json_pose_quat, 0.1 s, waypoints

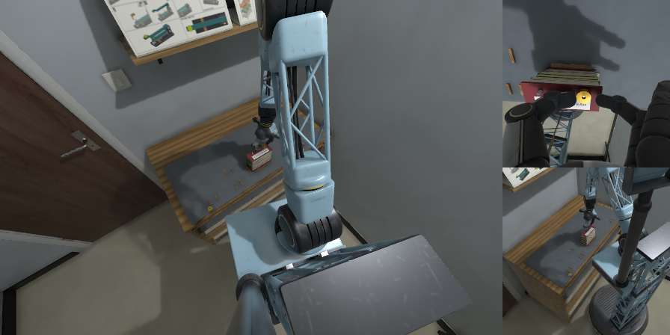R 565 -62 947, 0 -1 -100, 33 -94 1, 31, tips 0 -28 158, 30 122 159, 0 26 160, -30 120 161. Base. Camera 4 183 1735, 48 -14 -86, -28 -96 0
{"arm": {"position": [0.565, -0.062, 0.947], "rotation": [0.004, 0.986, 0.167, 0.001], "gripper": 0.031, "thumb": [0.000, -0.028, 0.158], "index": [0.030, 0.122, 0.159], "middle": [0.000, 0.026, 0.160], "ring": [-0.030, 0.120, 0.161]}, "base": [0.000, 0.000, 0.000]}

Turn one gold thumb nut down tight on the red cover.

{"arm": {"position": [0.566, -0.060, 0.947], "rotation": [0.000, 0.819, 0.573, 0.000], "gripper": 0.030, "index": [0.030, 0.125, 0.156], "ring": [-0.030, 0.123, 0.158]}, "base": [0.000, 0.000, 0.001]}
